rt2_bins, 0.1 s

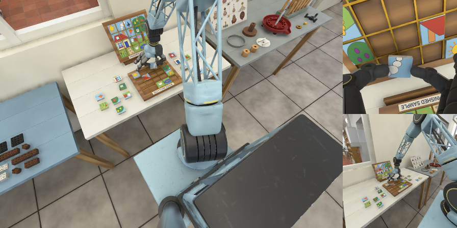R 712 -155 52, 11 7 -99, 34 94 10, 39, tips 0 -32 158, 30 112 167, 0 30 160, -30 117 163. Camera -7 168 804, 38 -25 -89, -55 -83 0

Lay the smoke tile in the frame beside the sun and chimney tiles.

0 130 148 128 128 127 147 214 128 128 128 128 128 128 128 128 128 128 128 128
